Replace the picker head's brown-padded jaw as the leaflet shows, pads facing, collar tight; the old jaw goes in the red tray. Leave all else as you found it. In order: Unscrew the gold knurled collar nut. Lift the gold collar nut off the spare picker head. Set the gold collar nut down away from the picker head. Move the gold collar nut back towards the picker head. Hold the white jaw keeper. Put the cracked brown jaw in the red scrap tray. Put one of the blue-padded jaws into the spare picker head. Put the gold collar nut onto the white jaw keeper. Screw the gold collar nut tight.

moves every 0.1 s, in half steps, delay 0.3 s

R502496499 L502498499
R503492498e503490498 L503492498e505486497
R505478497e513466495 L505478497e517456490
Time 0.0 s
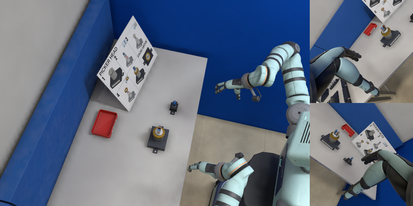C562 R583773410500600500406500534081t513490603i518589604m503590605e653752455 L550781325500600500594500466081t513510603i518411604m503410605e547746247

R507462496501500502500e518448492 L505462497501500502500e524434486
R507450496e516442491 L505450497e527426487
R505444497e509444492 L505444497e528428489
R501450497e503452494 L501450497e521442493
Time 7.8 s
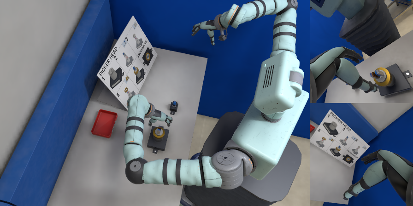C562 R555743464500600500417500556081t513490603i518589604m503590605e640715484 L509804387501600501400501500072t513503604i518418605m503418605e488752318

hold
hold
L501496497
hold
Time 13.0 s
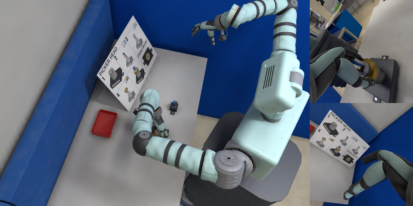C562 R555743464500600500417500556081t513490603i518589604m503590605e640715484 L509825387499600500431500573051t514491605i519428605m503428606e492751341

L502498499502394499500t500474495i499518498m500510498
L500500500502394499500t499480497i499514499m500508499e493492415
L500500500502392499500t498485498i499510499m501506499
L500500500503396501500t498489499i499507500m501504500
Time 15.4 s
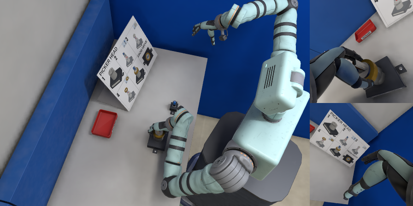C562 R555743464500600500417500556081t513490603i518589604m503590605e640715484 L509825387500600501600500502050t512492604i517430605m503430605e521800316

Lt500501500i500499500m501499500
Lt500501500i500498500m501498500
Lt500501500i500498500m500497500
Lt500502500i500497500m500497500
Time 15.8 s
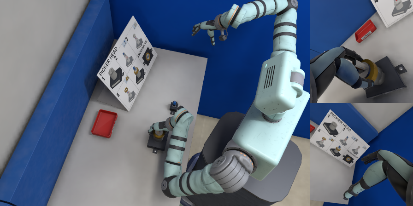C562 R555743464500600500417500556081t513490603i518589604m503590605e640715484 L509825387500600501600500502051t512493604i517430605m503430606e522801316

Lt501505500i500494500m500494500
Lt501505500i500496500m500496500
Lt501503500
Lt501500500
hold
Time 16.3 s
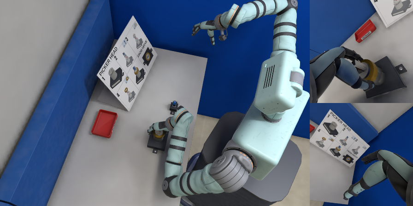C562 R555743464500600500417500556081t513490603i518589604m503590605e640715484 L508825387499600501600501501059t512497604i517425605m503425606e522801316

L502496499e510506503
L502496499500512500500e488494491
L501496497500534500500
L499496496500562500500
L499498496499586498500
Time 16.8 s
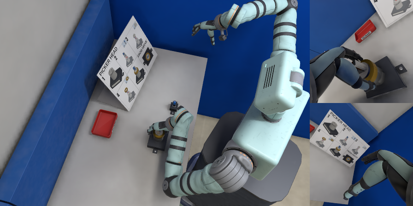C562 R555743464500600500417500556081t513490603i518589604m503590605e640715484 L509825387499600500600501501064t513499604i517423605m503423606e523802316

L499498496499602498500
L501496496501608497500
L503496497501610497500
L501496497499610498500e457400464
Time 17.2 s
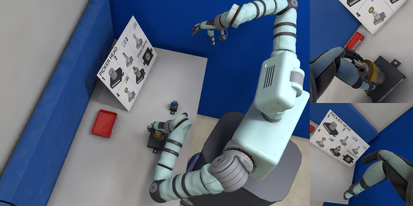C562 R555743464500600500417500556081t513490603i518589604m503590605e640715484 L509825388499600500591501459063t513499604i517423605m503423606e506788307

L499496498499608498500
L499496498501602497500
L499496498501594497500
L497494499501586497500
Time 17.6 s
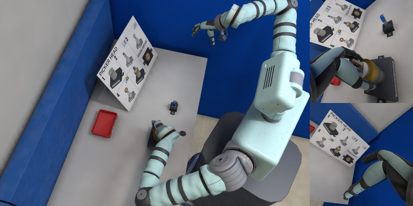C562 R555743464500600500417500556081t513490603i518589604m503590605e640715484 L509825387499600499532499405063t513499604i517423605m503423606e495767296

L496494499499582498500e489484536
L498494501499588498500
L504496501501600497500
L504496501501608497500
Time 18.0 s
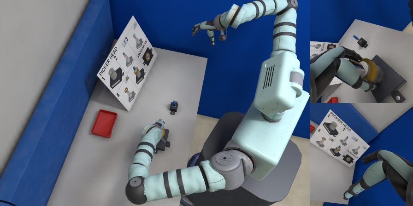C562 R555743464500600500417500556081t513490603i518589604m503590605e640715484 L509825387499600500462499407063t513499604i517423605m503423606e488749302

L502496499499608498500
L503496501498608501500
L503496501498608501500
L502496499496608501500
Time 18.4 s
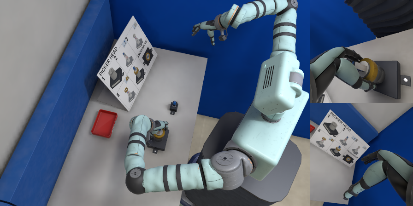C562 R555743464500600500417500556081t513490603i518589604m503590605e640715484 L508825387499600501410500456063t513499604i517423605m503423606e488754312

L501496497497608503500e519488589
L501498497499608503500
L501498497499608503500
L501498497499610503500
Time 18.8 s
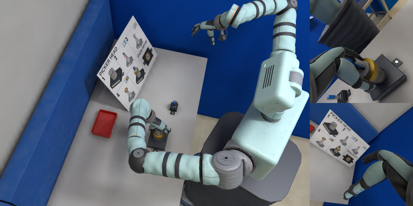C562 R555743464500600500417500556081t513490603i518589604m503590605e640715484 L509825387500600501406500535063t513499604i517423605m503423606e490756330

L501496497499610503500e515488541
L501496497499608503500
L499496498499608503500
L499498498499608503500
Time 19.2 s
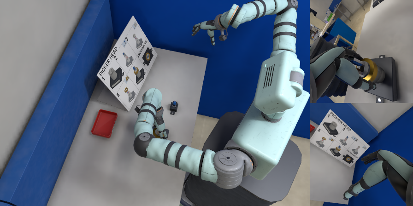C562 R555743464500600500417500556081t513490603i518589604m503590605e640714484 L509825387501600501462499592063t513499604i517423605m503423606e494754343

L501498497501606502500
L501498497501596502500
L501498497501576502500
L501498497501548502500
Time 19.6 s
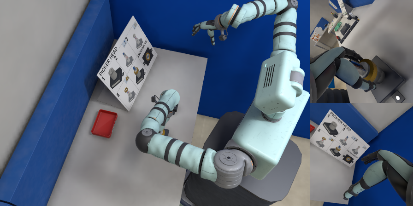C562 R555743464500600500417500556081t513490603i518589604m503590605e640714484 L508825387500600500542500591063t513499604i517423605m503423606e495754346

L501498497501520502500
Le502512493
L501498497500500500500
hold
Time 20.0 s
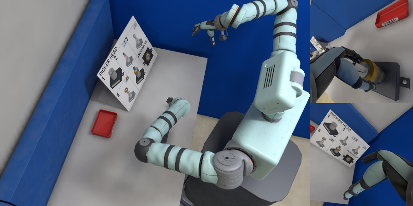C562 R555743464500600500417500556081t513490603i518589604m503590605e640715484 L509825387500600500583500555063t513499604i517423605m503423606e494760339

hold
Lt500494500i500505500m500505500
hold
Lt500494500i500505500
Lt500495500i500505500m500505500
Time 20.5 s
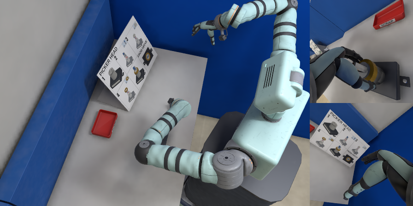C562 R555743464500600500417500556081t513490603i518589604m503590605e640715484 L509825387500600500586500551063t513499604i517423605m503423606e494761338

Lt500493500m500502499
Lt501476497i500515499m500508499
L502496499t503461490i500525496m501513497
Lt504457487i499528494m501515497
Lt504459487i499529494m501516497
Lt503463489i499526495m501515497
Lt503469492i499522496m501512498
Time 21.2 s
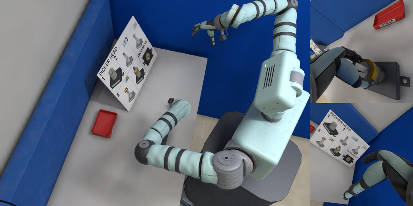C562 R555743464500600500417500556081t513490603i518589604m503590605e640715484 L509825387500600500586500551051t513492604i518429605m503428605e494761338

Lt502476496i499517498m501509499
Lt502483498i499512499m500507499
Lt502487499i500509500m500506500
L499498498500486500500t501490499i500507499m500504499
L501498497500464500500t501491500i500506500
L501498497502436499500t502486499i499509499m501505499
L501498497502410499500t503478497i499515499m501509499
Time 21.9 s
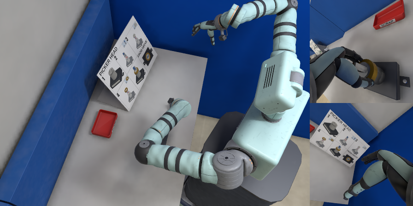C562 R555743464500600500417500556081t513490603i518589604m503590605e640715484 L509824387500600500586500551051t512492605i518429605m503428605e494761338

L502498499499398498500t504467492i499522497m501512498
L502498499499392498500t504463490i499525496m500514498
L501498497502392499500t503466491i499524496e498494501
L499498498502392499500t502469493i499522497m500513498
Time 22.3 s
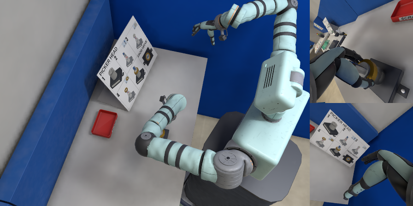C562 R555743464500600500417500556081t513490603i518589604m503590605e640715484 L509825387499600501555500584051t513492605i518429605m503428605e495755345

L501498497502392499500t502474495i499519498m501510499
L501498497502392499500t501480497i499515499m501508499
L502498499502394499500t501485498i499511499m501506499
L501498497502394499500t499489499i499509500m501505500
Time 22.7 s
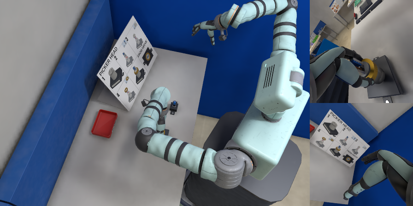C562 R555743464500600500417500556081t513490603i518589604m503590605e640715484 L509824387499600500476500597049t514490605i518428605m503429605e495752346

L501500497504392499500t499492499i499507499m500504499
L500500500504394499500t498488499i499509500m500505500
L500498500502394499500t499481498i499513499m500507499e487502416
L502498499502394499500t500472495i499519498m500510499
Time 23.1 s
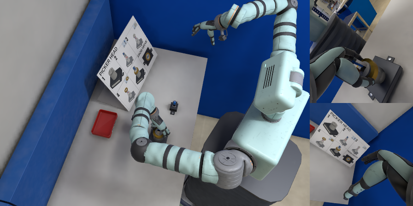C562 R555743464500600500417500556081t513490603i518589604m503590605e640715484 L509824387499600500413499549051t515492605i518428605m503429605e491753335

L500500500502394499500t500469493i499521497m500510498
L499500498503392501500e499478426
L499500498503400501500t500470493i499520497
L500500500503414501500t500473495i498518498m501508499
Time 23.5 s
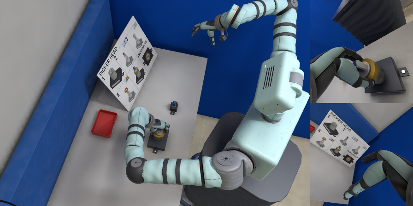C562 R555743464500600500417500556081t513490603i518589604m503590605e640715484 L509824387499600500405499470050t514492605i518429605m503430606e488753316

L502500499500422500500t500478496i498515498m501507499e500486477
L506502500499420498500t499482497i498512499m501505499e516546456
L504500501502414499500t499485498i499509499m501504499e532592446
L499500498501404502500t502487499i499506500m501502500
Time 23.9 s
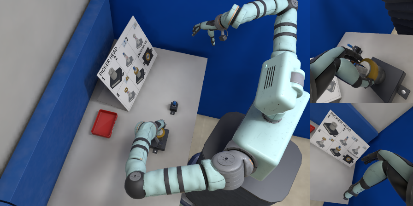C562 R555743464500600500417500556081t513490603i518589604m503590605e640715484 L508824387499600500451499413049t514492605i519429605m503430605e487747304

L499500498501396504500m500502500
L500500500501392504500t503486499i499508500m500504500
L501500502501390502500t503481498i499512499m500506499
L501500502499392503500t503475496i499516498m500508498
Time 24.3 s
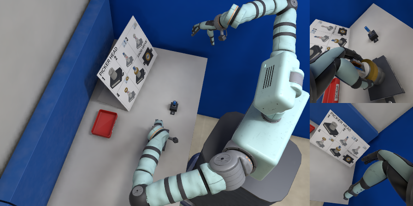C562 R555743464500600500417500556081t513490603i518589604m503590605e640715484 L509824387501600500504500400051t511493604i518430605m504430605e492761295

L500500500499392503500t503473496
L500498500499400503500m501507499e584602574
L503498501497422503500t503475496i500514498e605596566
L502500499497448503500t503476497i500513499m501505500e605580549
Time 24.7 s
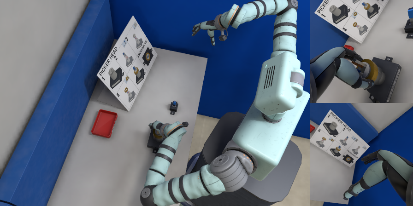C562 R555743464500600500417500556081t513490603i518589604m503590605e640715484 L509824387501600501582500442050t512493604i517430605m503430605e502781302

L501500497496476501500t505478497i500512499
Lt505479497i499511499
L500500500498500501500t504481498i499511499m500505499
hold
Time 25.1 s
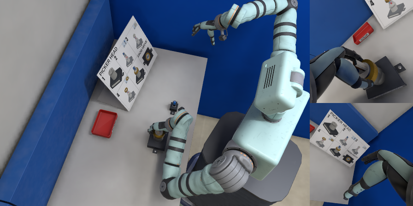C562 R555743464500600500417500556081t513490603i518589604m503590605e640715484 L509824387500600502600500498050t511493604i518430605m503430605e522801315

Lt502489500i500506500m500503500
Lt500499500i500501500m501500500e507502502
Lt500501500i500499500m500499500
Lt500501500i500498500m500498500
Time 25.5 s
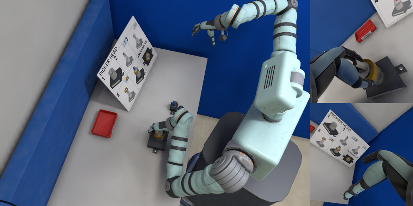C562 R555743464500600500417500556081t513490603i518589604m503590605e640715484 L509824387500600501600500502050t512493604i518430605m503430605e525803316

Lt501501500i500497500m500497500
Lt501502500i500497500m500497500
Lt501505500i500494500m500494500
Li500496500m500496500
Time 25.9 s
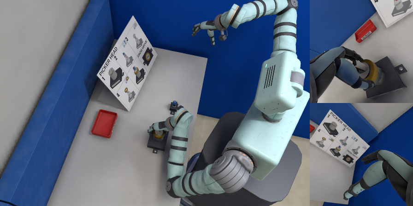C562 R555743464500600500417500556081t513490603i518589604m503590605e640715484 L508824387500600501600500502054t511495604i518428605m503428605e526803316

Lt500502500
hold
L501496497
Le509506501
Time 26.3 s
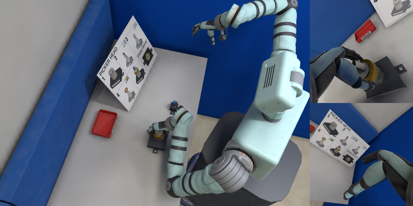C562 R555743464500600500417500556081t513490603i518589604m503590605e640715484 L509825387500600500600500501063t512499604i518423605m503423605e526803316

L501496497500512500500t500499500
L501496497501534502500
L499498498500560500500
L499498496499586498500
L499498496499604498500
